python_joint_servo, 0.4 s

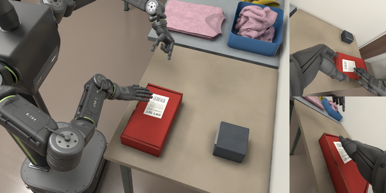R joints 82 25 -105 123 26 -67 83, 432 45 866, 14 9 -99, 84 52 17, 24, tips 47 87 62, 22 120 81, 4 128 87, -15 122 82, -34 105 70. L joints 58 74 -62 101 121 -45 45, 516 238 979, -15 -91 -40, -91 -3 40, 46, tips 13 2 105, 13 -77 107, 5 -37 62, -8 -34 56, -18 -33 50. Torso joints 677. Base. Camera 654 -598 1760, -15 60 -79, 97 24 0
right.servo_j([1.426, 0.444, -1.828, 2.153, 0.455, -1.172, 1.456])
right.gripper.move(0.024)
right.move_thumb(0.047, 0.087, 0.062)
right.move_index(0.022, 0.120, 0.081)
right.move_middle(0.004, 0.128, 0.087)
right.move_ring(-0.015, 0.122, 0.082)
right.move_little(-0.034, 0.105, 0.070)
left.servo_j([1.020, 1.290, -1.091, 1.769, 2.110, -0.783, 0.791])
left.gripper.move(0.046)
left.move_thumb(0.013, 0.002, 0.105)
left.move_index(0.013, -0.077, 0.107)
left.move_middle(0.005, -0.037, 0.062)
left.move_ring(-0.008, -0.034, 0.056)
left.move_little(-0.018, -0.033, 0.050)
torso.move(0.677)
base.move(0.000, 0.000, 0.000)

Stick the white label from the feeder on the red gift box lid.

right.servo_j([1.548, 0.520, -1.809, 2.415, 0.549, -1.314, 1.533])
right.move_thumb(0.046, 0.087, 0.062)
right.move_middle(0.003, 0.128, 0.085)
right.move_little(-0.034, 0.104, 0.070)
left.servo_j([1.021, 1.290, -1.090, 1.768, 2.110, -0.785, 0.792])
left.move_index(0.013, -0.080, 0.105)
torso.move(0.676)
